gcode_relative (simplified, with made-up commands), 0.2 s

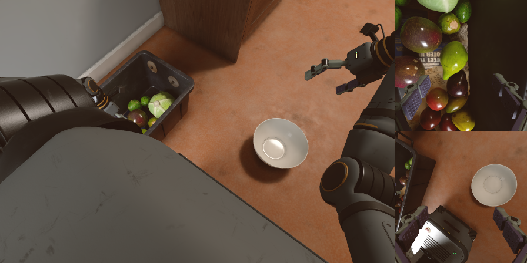R 595 -28 508, -8 38 -92, 45 -81 -37, 106. L 225 510 202, 11 -31 -94, -1 -95 31, 102. Camera 100 37 985, 32 24 -91, 60 -80 0

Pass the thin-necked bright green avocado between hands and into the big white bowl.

T1 G91 G1 X0.7 Y0.5 Z-22.1
T2 G91 G1 X0.1 Y-0.2 Z-22.0
